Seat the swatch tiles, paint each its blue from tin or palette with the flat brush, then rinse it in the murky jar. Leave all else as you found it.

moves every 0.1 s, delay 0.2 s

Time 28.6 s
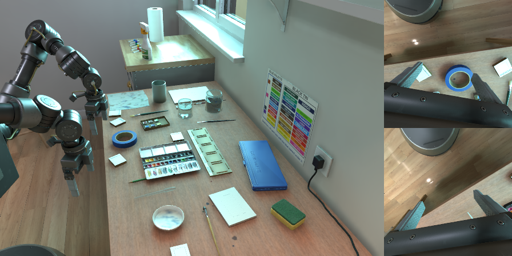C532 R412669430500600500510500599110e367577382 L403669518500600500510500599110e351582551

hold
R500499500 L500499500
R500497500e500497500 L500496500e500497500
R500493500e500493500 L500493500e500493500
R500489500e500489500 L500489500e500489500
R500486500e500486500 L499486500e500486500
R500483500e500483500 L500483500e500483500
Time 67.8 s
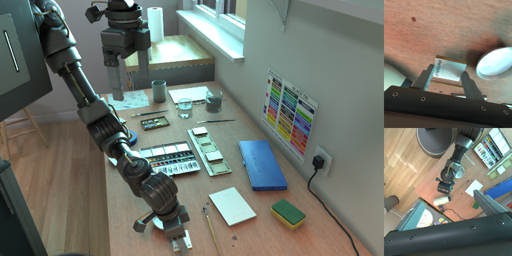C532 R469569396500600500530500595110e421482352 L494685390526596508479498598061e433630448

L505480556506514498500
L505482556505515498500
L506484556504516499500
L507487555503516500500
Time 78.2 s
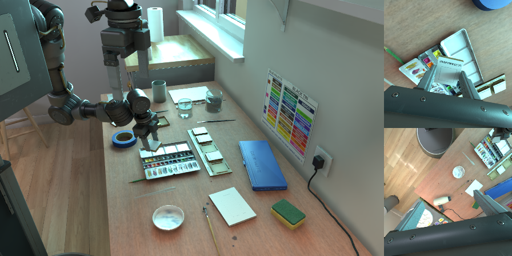C532 R469569396500600500530500595110e421482352 L460679496515598512542483589051e383638499

L553503517498481499500
L552506518497481501500
L551508518496481502500
L549511516494482503500
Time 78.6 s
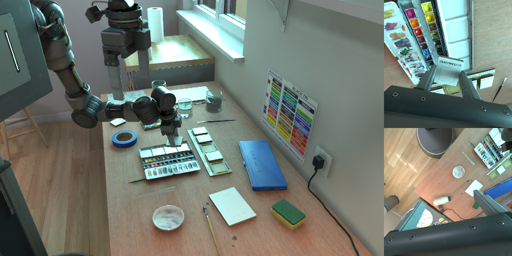C532 R469569396500600500530500595110e421482352 L485679503515598514512484598051e405638495

L549512515494483504500
L545513513493485505500
L541514512492486505500
L528516508493491504500
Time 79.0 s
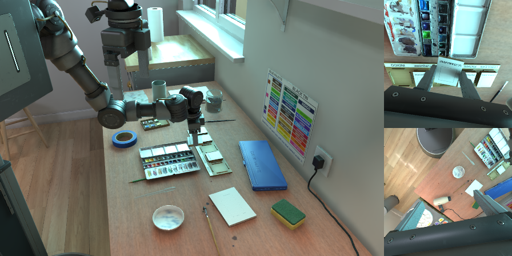C532 R469569396500600500530500595110e421482352 L506683510507599509486492599051e432633486

L515516504496496502500
L505512501
hold
hold
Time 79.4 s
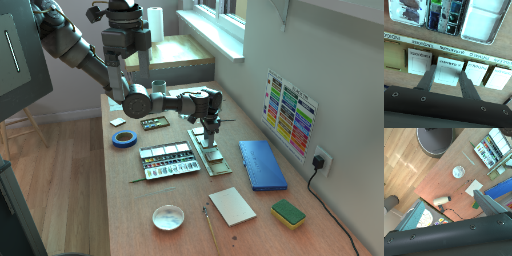C532 R469569396500600500530500595110e421482352 L519689514500600500473500596051e452620483

L499500500500500500500
hold
L500502500
L499506500
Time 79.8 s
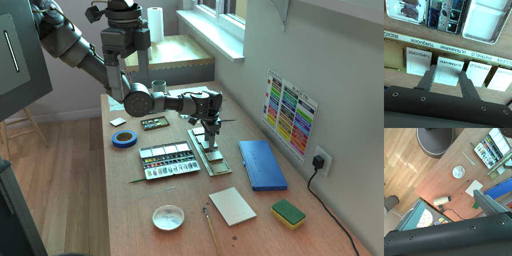C532 R469569396500600500530500595110e421482352 L519690514500600500473500596051e452620483

L499509500
L499509500
L500506500
hold
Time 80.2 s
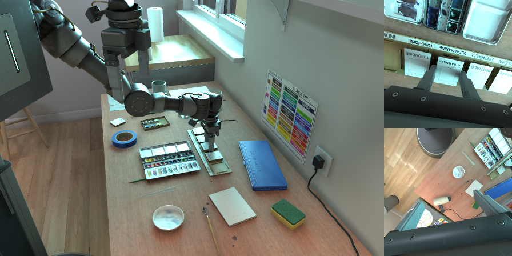C532 R469569396500600500530500595110e421482352 L519693514500600500473500596051e453620483

hold
hold
L500501500500500500510
L500501500500500500509
hold
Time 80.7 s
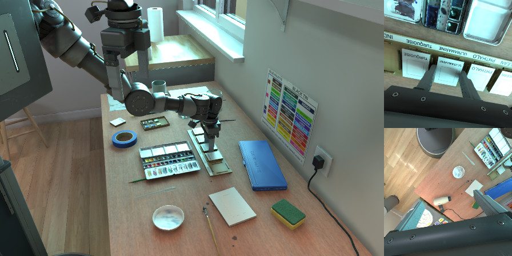C532 R469569396500600500530500595110e421482352 L519694514500600500472500596051e453619483

hold
hold
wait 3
L500498500
L499490500
